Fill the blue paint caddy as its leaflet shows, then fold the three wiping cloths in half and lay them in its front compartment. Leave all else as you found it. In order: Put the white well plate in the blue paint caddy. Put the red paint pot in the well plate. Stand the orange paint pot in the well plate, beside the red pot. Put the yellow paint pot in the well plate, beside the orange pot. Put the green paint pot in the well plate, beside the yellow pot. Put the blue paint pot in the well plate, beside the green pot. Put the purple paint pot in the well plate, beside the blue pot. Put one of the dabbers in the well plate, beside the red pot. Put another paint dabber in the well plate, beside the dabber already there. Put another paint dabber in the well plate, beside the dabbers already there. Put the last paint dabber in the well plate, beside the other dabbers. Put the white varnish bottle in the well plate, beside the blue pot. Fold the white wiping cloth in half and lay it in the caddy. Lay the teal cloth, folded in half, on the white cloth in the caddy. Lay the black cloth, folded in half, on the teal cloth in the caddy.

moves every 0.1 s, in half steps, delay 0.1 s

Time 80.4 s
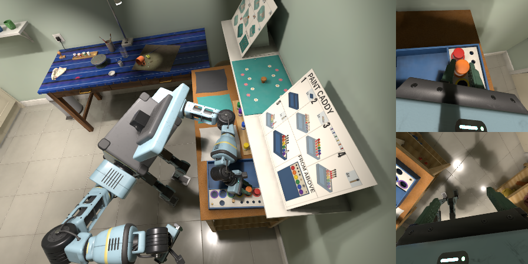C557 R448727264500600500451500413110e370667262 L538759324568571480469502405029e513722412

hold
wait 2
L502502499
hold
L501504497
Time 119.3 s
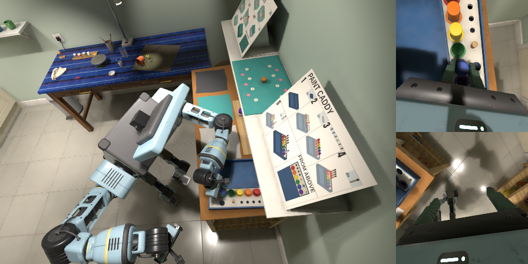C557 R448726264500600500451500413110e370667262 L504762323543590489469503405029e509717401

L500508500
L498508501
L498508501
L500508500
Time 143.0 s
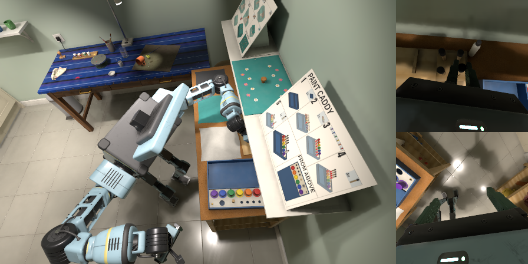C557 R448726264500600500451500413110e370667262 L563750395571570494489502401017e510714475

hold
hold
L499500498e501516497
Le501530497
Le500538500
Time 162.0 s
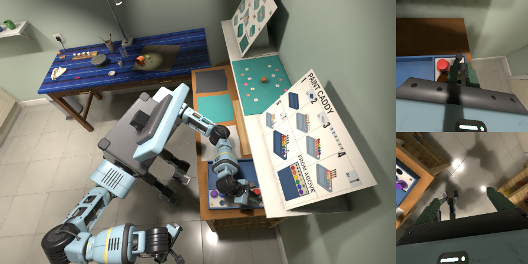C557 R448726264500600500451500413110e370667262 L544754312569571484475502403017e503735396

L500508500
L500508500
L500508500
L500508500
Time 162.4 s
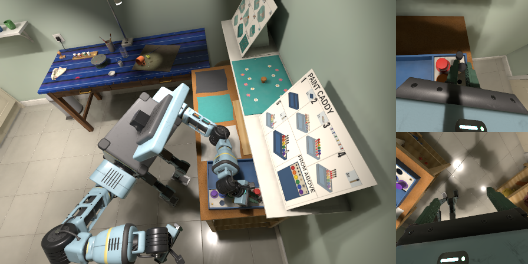C557 R448726264500600500451500413110e370667262 L544757312569571484476502403017e503736396

L500508500
L500508500
L500508500
L500510500
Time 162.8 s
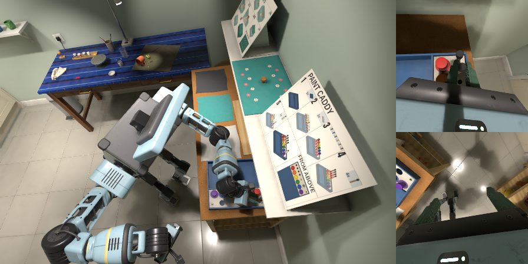C557 R448726264500600500451500413110e370667262 L544758312569571484476502403017e502737396

L500510500
L500510500
L500500500
hold
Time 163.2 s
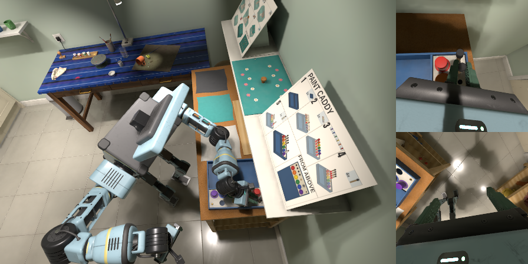C557 R448726264500600500451500413110e370667262 L544759312569571484476502403017e502738396

hold
hold
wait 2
L500500500500500500512
hold
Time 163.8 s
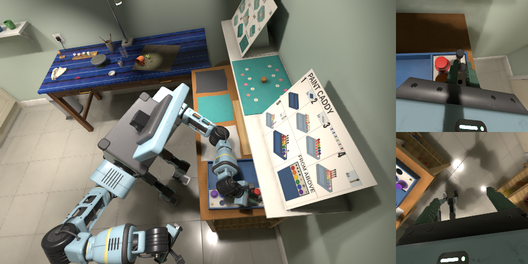C557 R448726264500600500451500413110e370667262 L544759312569571484476502403017e502738396

hold
hold
hold
hold
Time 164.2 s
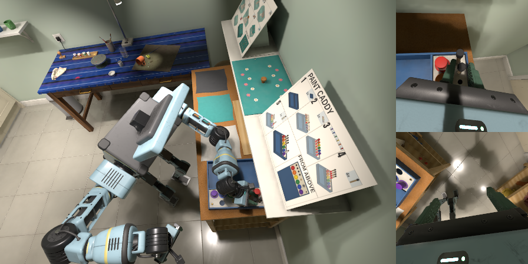C557 R448726264500600500451500413110e370667262 L544759312569571484476502403029e502738396

L492492502
L487484504
L480474510
L479470519
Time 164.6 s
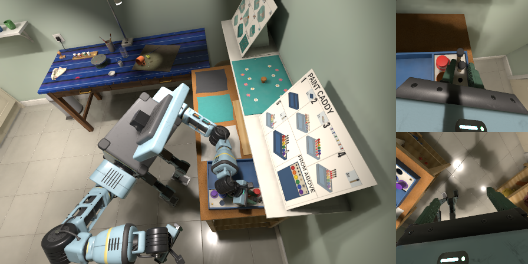C557 R448726264500600500451500413110e370667262 L542757313569571484475502403029e503738396

L489476539500502500500
L507490563499502498500
L518500582499504496500
L523500591499504496503e532516593
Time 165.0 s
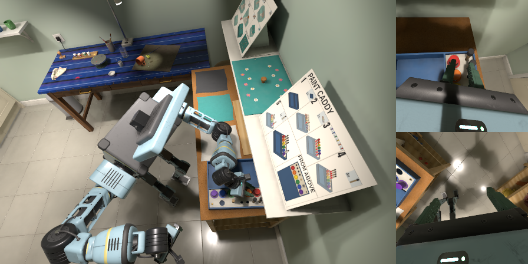C557 R448726264500600500451500413110e370667262 L541753323569570483474502403029e506739403

L524500595499504496500e529512598
L524500595499504496500e522512602
L522502596499504498500e515512600
L524500595499504498500e509506600
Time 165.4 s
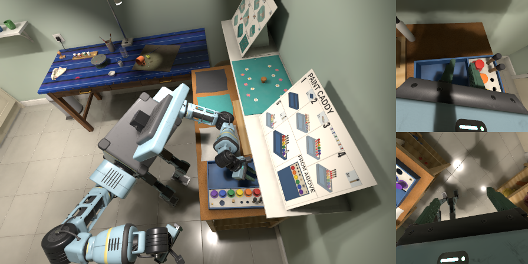C557 R448726264500600501451500413110e370667262 L546753343571567479471502404032e512742424

L527502596499502498500e502504600
L530500593499500496500e497498595
L536502593501496497500
L544502591499490498500
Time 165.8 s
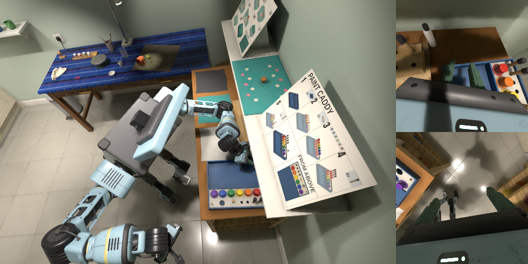C557 R448726264500600500451500413110e370667262 L551753361572566478470502405032e513743446

L547500588499488498500
L547500588500488500500
L543500581500490500500e485484566
L537502570499490498500e486482555
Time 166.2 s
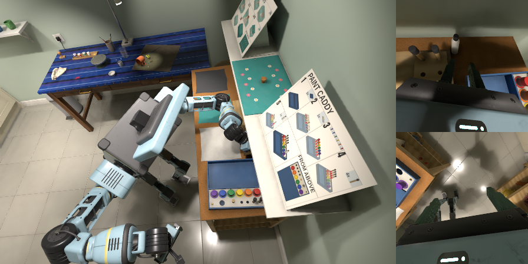C557 R448726264500600500451500413110e370667262 L562753383574565484478502403032e510742462

L531500557499492498500
L526500548500494500500
L520500536500496500500
L512502525502496499500
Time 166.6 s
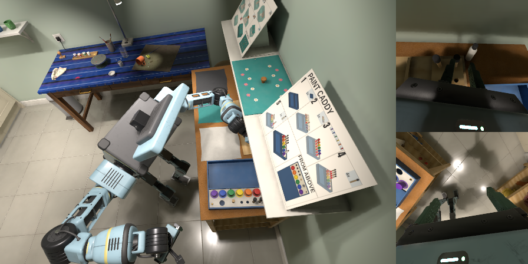C557 R448726264500600500451500413110e370667262 L568753395575565488483501402032e507739472

L506502513
L501500504500500500500
hold
hold
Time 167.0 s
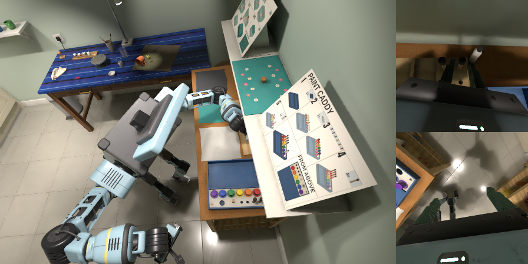C557 R448726264500600500451500413110e370667262 L569754397576564489484502401032e506739475

L504502499
L510506497
L514512498
L516516499500500500497
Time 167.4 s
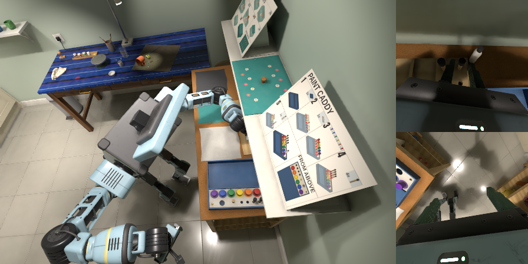C557 R448726264500600500451500413110e370667262 L571754397576564489484502401032e506739474

L518516496
L518514496
L514512498
L510510499
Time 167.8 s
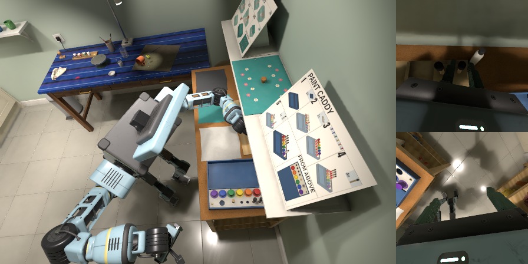C557 R448726264500600500451500413110e370667262 L574758396576565489484502401029e507740473

hold
hold
L500500500500500500495
hold
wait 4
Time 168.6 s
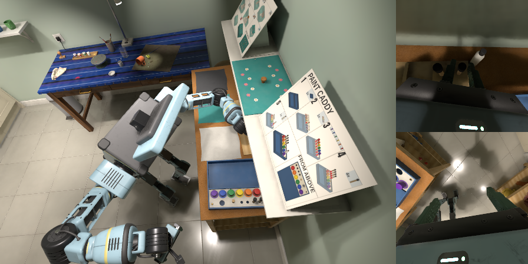C557 R448726264500600500451500413110e370667262 L575759396576564489484502401029e507741473

L500500500500500500495
hold
L500500500500500500495
hold
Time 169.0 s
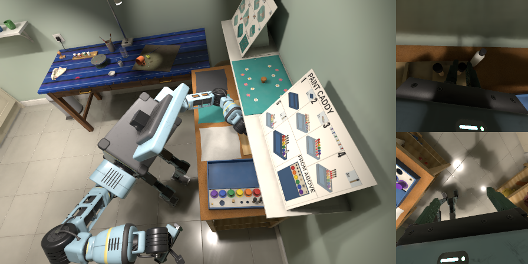C557 R448726264500600500451500413110e370667262 L575759396576564489484502401019e507741473

hold
hold
L500494500500500500495
L500488500
L500482500
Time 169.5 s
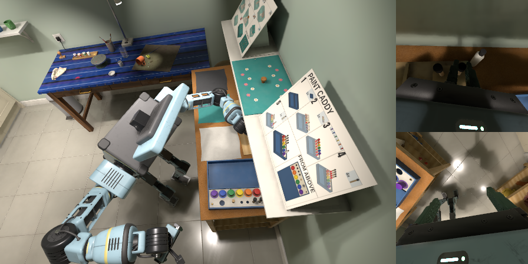C557 R448726264500600500451500413110e370667262 L575758396576564489484502401017e507741473

L500478500
L500472500
L500472500
L500476500
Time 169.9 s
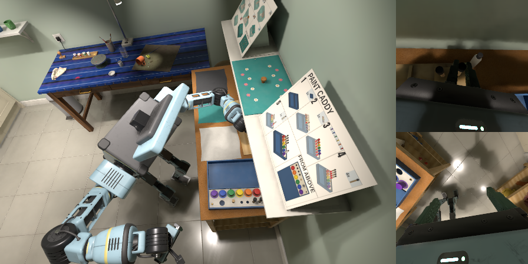C557 R448726264500600500451500413110e370667262 L575754396576564489484502401017e507739472

L499480498
L494488494
L486494488499502498500
L477496480501506497500e503496497
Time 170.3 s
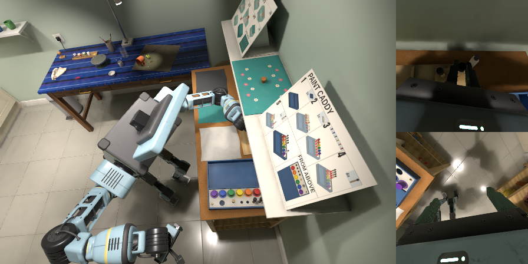C557 R448726264500600500451500413110e370667262 L575749396576565489484502401017e508738471

L469494474501506497500
L461490468499508498500
L454490460499510498500
L453492446499512498500
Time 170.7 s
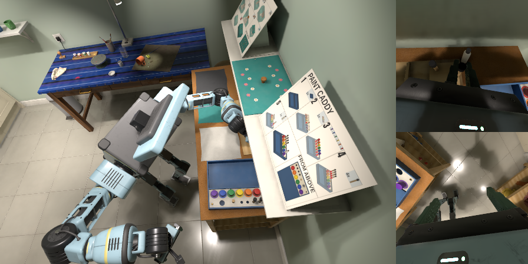C557 R448726264500600500451500413110e370667262 L567748389576563484478502402017e509738470

L455492432500512500500
L457490424500512500500e517502442
L459490423499510498500e516500438
L461492422499510498500e513502437
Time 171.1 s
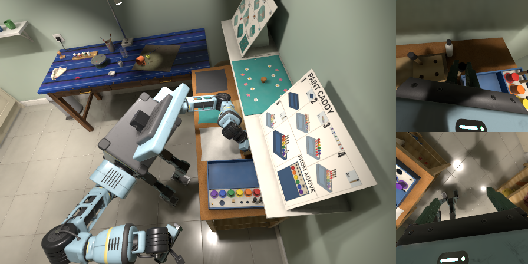C557 R448726264500600500451500413110e370667262 L557746375575562478470502405017e512739461

L461492422500512500500
L461492422500512500500
L461492422499512498500
L461492422499512498500
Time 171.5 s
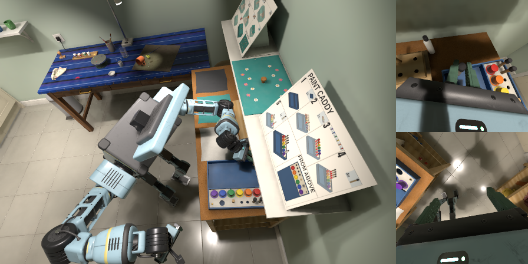C557 R448726264500600500451500413110e370667262 L549744358573562472462503408017e514740447

L460492420500512500500e502492432
L461492422498510501500e500490433
L462492422497508499500e495492430
L475494420500498500500e490490415
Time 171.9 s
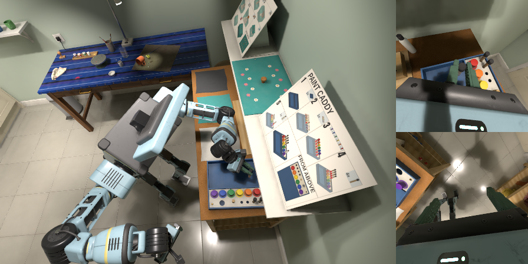C557 R448727264500600500451500413110e370667262 L540742341571561466455502411017e514739432

L487496420501484502500e483484400
L493500420501476502500
L494502422500476500500
L495508432500480500500
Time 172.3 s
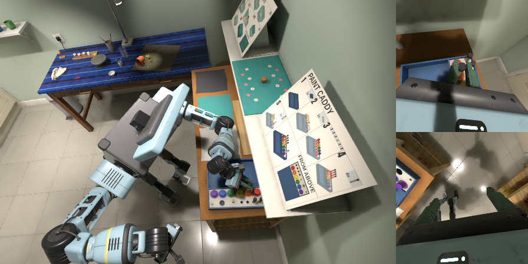C557 R448726264500600500451500413110e370667262 L538742324574562474466502406017e510736412

L495516445501484502500
L497528463501490502500
L497534478501496502500
L499532490501500502500
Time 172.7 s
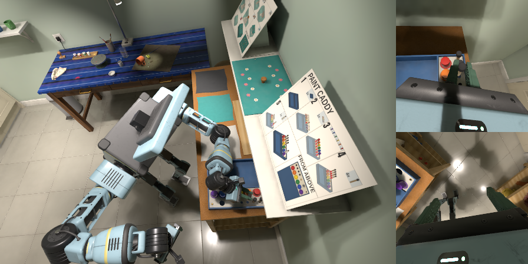C557 R448726264500600500451500413110e370667262 L537746313576563483476503403017e504735397

L498524494
L501514496
hold
L500500500
